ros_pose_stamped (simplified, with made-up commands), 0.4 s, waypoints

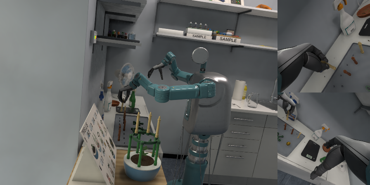R 411 -291 347, 0 0 -100, 100 0 0, 96, tips 15 -12 123, 21 106 124, 4 106 125. L 626 63 187, 4 -1 -100, -98 19 -4, 2, tips 14 -37 125, 21 -56 125, 4 -52 123. Base. Camera 417 1711 607, 6 -98 -20, -99 -9 12
right_pose: {position: {x: 0.4107, y: -0.2906, z: 0.3469}, orientation: {x: -0.707, y: -0.707, z: 0.000, w: 0.000}}
right_gripper: {position: 0.0960}
right_thumb: {thumb_x: 0.0150, thumb_y: -0.0120, thumb_z: 0.1231}
right_index: {index_x: 0.0212, index_y: 0.1056, index_z: 0.1243}
right_middle: {middle_x: 0.0040, middle_y: 0.1063, middle_z: 0.1253}
left_pose: {position: {x: 0.6259, y: 0.0632, z: 0.1865}, orientation: {x: -0.638, y: 0.770, z: -0.016, w: 0.011}}
left_gripper: {position: 0.0025}
left_thumb: {thumb_x: 0.0142, thumb_y: -0.0369, thumb_z: 0.1251}
left_index: {index_x: 0.0214, index_y: -0.0564, index_z: 0.1249}
left_middle: {middle_x: 0.0036, middle_y: -0.0524, middle_z: 0.1229}
base: {forward: 0.0000, left: 0.0000, turn_left: 0.000}

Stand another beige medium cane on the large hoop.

right_pose: {position: {x: 0.4106, y: -0.2904, z: 0.3470}, orientation: {x: -0.707, y: -0.707, z: 0.000, w: 0.000}}
left_pose: {position: {x: 0.5813, y: 0.1966, z: 0.2368}, orientation: {x: -0.704, y: 0.710, z: -0.015, w: 0.010}}
left_gripper: {position: 0.0000}
left_thumb: {thumb_x: 0.0137, thumb_y: -0.0459, thumb_z: 0.1223}
left_index: {index_x: 0.0207, index_y: -0.0521, index_z: 0.1233}
left_middle: {middle_x: 0.0042, middle_y: -0.0473, middle_z: 0.1203}
base: {forward: 0.0000, left: -0.0001, turn_left: 0.000}
